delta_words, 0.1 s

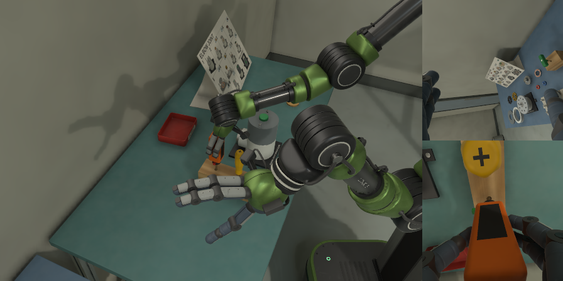R 20 888 876, -21 98 5, -41 -4 -91, 35, tips 0 -27 144, 12 25 146, -12 25 147. L -18 526 358, -92 32 -24, 31 95 8, 126, tips 0 75 145, 12 -74 147, -12 -74 147. Base. Camera 1888, 0 70 72, 100 0 0

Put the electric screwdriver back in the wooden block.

R down 8 tipaway 0 close 15t500535484i500469487m500469488 L right 0 tipaway 0 B500500500
